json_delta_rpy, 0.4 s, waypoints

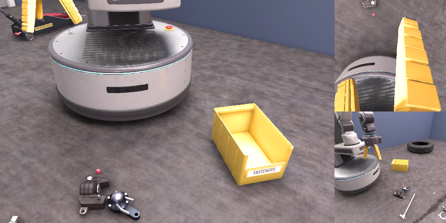R 397 -178 428, 0 0 -100, 0 -100 0, 101. Camera 1124 -17 647, -81 15 -56, 17 98 1

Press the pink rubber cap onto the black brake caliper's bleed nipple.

{"arm": {"position": {"x": -0.2, "y": 0.1, "z": -7.0}}}
